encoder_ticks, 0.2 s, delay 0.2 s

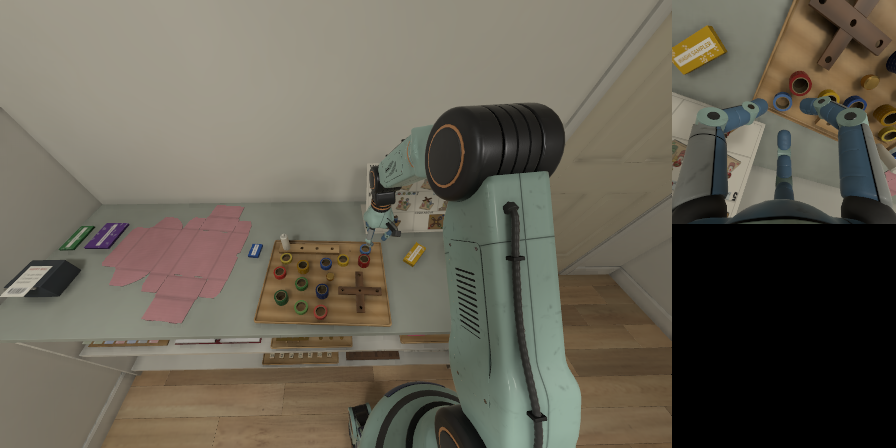R joints 0 34 98 -2 43 -77, 521 -2 153, 1 -2 -100, 20 98 -2, 43, tips 0 -30 146, 26 14 147, -25 15 146. Torso joints 315. Base. Head -8 48. Camera 47 200 766, 67 -9 -74, -13 -99 0
2045,2439,3161,2030,2536,1169,43,0,-30,146,26,14,147,-25,15,146,315,0,0,2048,1962,2590

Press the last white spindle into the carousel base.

1938,2486,3065,2028,2585,1238,42,0,-30,146,26,15,146,-25,15,146,315,0,0,2048,1962,2590
